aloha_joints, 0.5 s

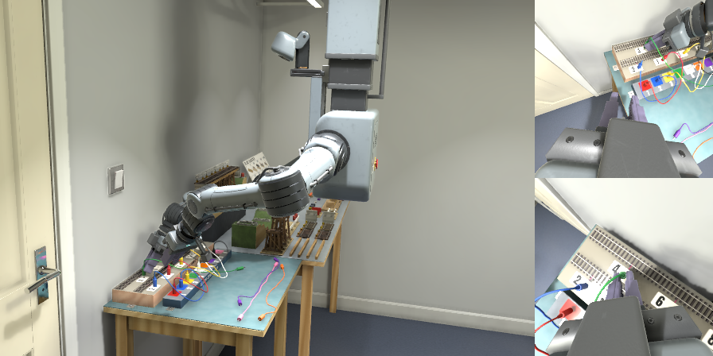R joints 49 -13 -41 39 -34 -45 31, 637 156 77, 36 38 -85, 72 -70 -1, 10. L joints 13 86 -32 123 -35 -13 83, 466 339 196, 56 -32 -76, -49 -87 0, 22. Torso joints 640. Base. Camera -160 1652 735, 24 -95 -20, -97 -25 3
[0.231, 1.493, -0.566, 2.145, -0.607, -0.225, 1.457, 0.24, 0.851, -0.234, -0.715, 0.685, -0.600, -0.791, 0.549, 0.11, 0.640, 0.000, 0.000, 0.000]

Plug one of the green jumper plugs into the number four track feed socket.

[0.231, 1.493, -0.566, 2.146, -0.607, -0.226, 1.457, 0.24, 0.850, -0.235, -0.720, 0.672, -0.594, -0.787, 0.543, 0.00, 0.639, 0.000, 0.000, 0.000]
